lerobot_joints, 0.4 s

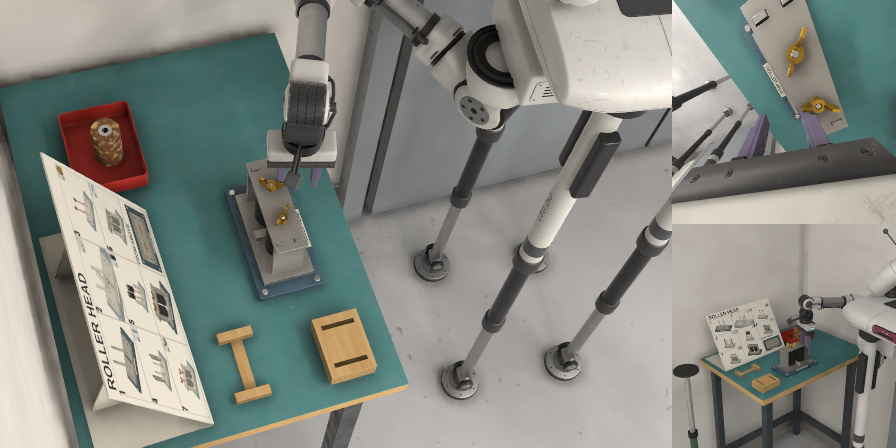R joints 49 107 -72 122 -66 96 -6, 599 102 141, 0 -1 -100, 99 -12 0, 44. Torso joints 569. Camera 848 1025 1701, -17 -46 -87, -98 17 9
{"j1.pos": 49.2, "j2.pos": 106.9, "j3.pos": -71.8, "j4.pos": 122.2, "j5.pos": -65.8, "j6.pos": 96.1, "j7.pos": -6.2, "grip.pos": 40, "t1.pos": 568.9}

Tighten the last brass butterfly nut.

{"j1.pos": 43.6, "j2.pos": 107.2, "j3.pos": -73.6, "j4.pos": 118.1, "j5.pos": -67.0, "j6.pos": 96.2, "j7.pos": -10.0, "grip.pos": 40, "t1.pos": 568.9}
